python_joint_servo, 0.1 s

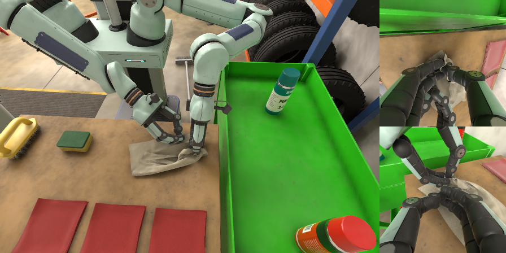R joints -23 72 21 101 11 -30 49, 529 358 829, 35 74 -57, 91 -42 0, 0, tips 0 -3 173, 15 4 177, -15 4 176. L joints 85 80 92 121 98 -89 61, 564 421 830, 43 -8 -90, 90 0 44, 0, tips 0 9 176, 15 -7 178, -15 -6 178. Torso joints 496. Camera 872 433 1345, -60 -6 -80, -8 100 -2
right.servo_j([-0.407, 1.265, 0.367, 1.764, 0.189, -0.527, 0.855])
right.gripper.move(0.000)
right.move_thumb(0.000, -0.003, 0.173)
right.move_index(0.015, 0.004, 0.177)
right.move_middle(-0.015, 0.004, 0.176)
left.servo_j([1.479, 1.403, 1.600, 2.111, 1.706, -1.547, 1.066])
left.gripper.move(0.000)
left.move_thumb(0.000, 0.009, 0.176)
left.move_index(0.015, -0.007, 0.178)
left.move_middle(-0.015, -0.006, 0.178)
torso.move(0.496)

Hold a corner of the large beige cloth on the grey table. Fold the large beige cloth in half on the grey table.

right.servo_j([-0.406, 1.271, 0.366, 1.763, 0.188, -0.523, 0.855])
right.move_thumb(0.000, 0.019, 0.161)
right.move_index(0.015, -0.014, 0.167)
right.move_middle(-0.015, -0.016, 0.166)
left.servo_j([1.479, 1.403, 1.600, 2.109, 1.707, -1.547, 1.065])
left.move_thumb(0.000, -0.018, 0.160)
left.move_index(0.015, 0.014, 0.166)
left.move_middle(-0.015, 0.016, 0.166)
